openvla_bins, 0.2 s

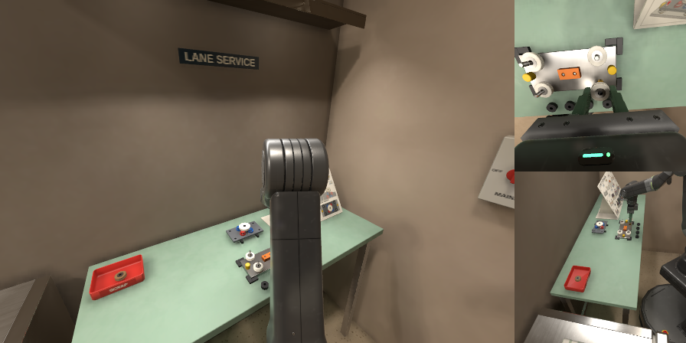R 110 290 771, 0 94 35, 85 -18 49, 35. Base. Camera 606, 0 -94 -35

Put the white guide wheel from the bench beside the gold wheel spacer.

128 132 129 128 128 128 3 128 128 128
